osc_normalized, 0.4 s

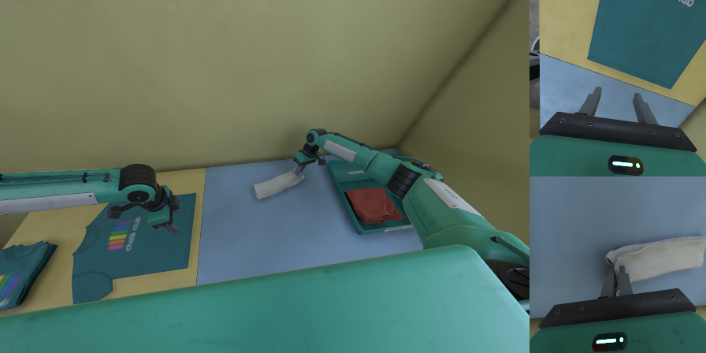R 663 -257 37, -12 27 -96, -40 87 30, 7. L 411 249 182, 1 0 -100, 98 17 1, 60. Base. Head -8 52. Camera 130 -10 728, 61 -9 -79, -14 -99 0

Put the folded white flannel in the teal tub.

[0.012, -0.304, 0.025, -0.011, 0.009, -0.150, 0.92, 0.000, -0.002, 0.000, 0.000, 0.000, 0.000, -0.09, 0.000, 0.000, 0.000, 0.000, 0.000]
